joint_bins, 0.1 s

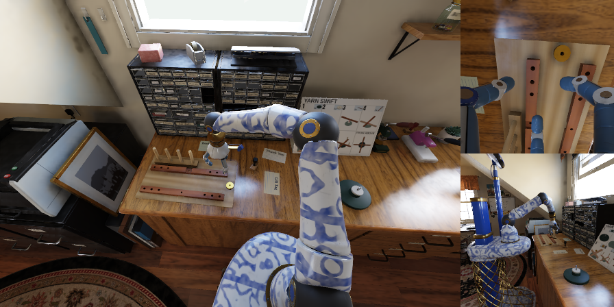R joints -6 56 57 89 -53 64 -86, 462 339 123, 4 -2 -100, -95 30 -5, 70, tips 0 -43 146, 37 22 146, -37 22 146. Torso joints 515. Base. Camera 13 171 784, 61 16 -78, 26 -97 0

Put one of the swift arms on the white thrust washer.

119 136 128 117 126 131 115 125 128 128 128 128 128 128 128 128 128 128 128 128 128
